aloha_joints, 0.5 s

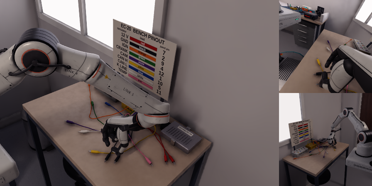R joints 36 50 80 -124 -101 90, 496 -224 42, -31 5 -95, 16 99 0, 6, tips 24 47 155, 25 87 157, 9 62 105, -14 57 93, -31 56 85. Torso joints 582. Base. Camera 54 -709 778, 64 52 -57, 66 -75 6
[0.626, 0.873, 1.404, -2.158, -1.755, 1.564, 0.05, 0.024, 0.047, 0.155, 0.025, 0.087, 0.157, 0.009, 0.062, 0.105, -0.014, 0.057, 0.093, -0.031, 0.056, 0.085, 0.582, 0.000, 0.000, 0.000]

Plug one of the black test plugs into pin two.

[0.634, 0.914, 1.444, -2.198, -1.661, 1.482, 0.06, 0.024, 0.045, 0.155, 0.025, 0.088, 0.157, 0.009, 0.062, 0.105, -0.014, 0.057, 0.094, -0.030, 0.056, 0.085, 0.582, 0.000, 0.000, 0.000]
